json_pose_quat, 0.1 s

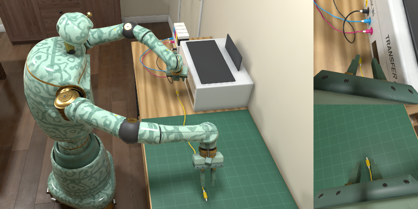R 602 -574 931, -4 -49 -87, -100 7 1, 27. L 631 61 952, 27 43 -86, 92 -39 9, 35. Base. Camera 302 -1129 1935, 12 71 -69, 99 -17 0
{"right": {"position": [0.602, -0.574, 0.931], "rotation": [0.189, 0.661, -0.705, 0.173], "gripper": 0.027}, "left": {"position": [0.631, 0.061, 0.952], "rotation": [0.107, -0.796, -0.544, -0.243], "gripper": 0.035}, "base": [0.000, 0.000, 0.000]}

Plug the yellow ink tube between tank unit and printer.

{"right": {"position": [0.602, -0.575, 0.931]}, "left": {"position": [0.631, 0.060, 0.952]}}
